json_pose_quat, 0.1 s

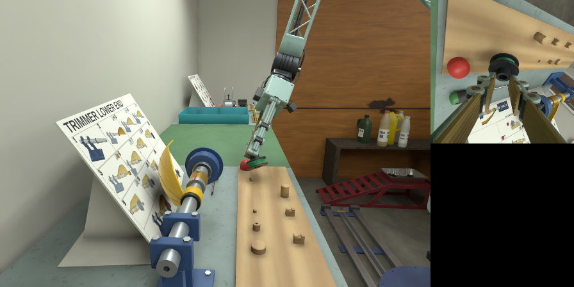R 790 104 93, 35 60 -72, -23 80 56, 28. Base. Camera 833 904 347, 9 -96 -28, -100 -9 -1
{"arm": {"position": [0.790, 0.104, 0.093], "rotation": [0.205, -0.054, 0.926, 0.314], "gripper": 0.028}, "base": [0.000, 0.000, 0.000]}

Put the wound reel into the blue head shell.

{"arm": {"position": [0.811, 0.119, 0.097], "rotation": [0.170, 0.053, 0.912, 0.369], "gripper": 0.017}}
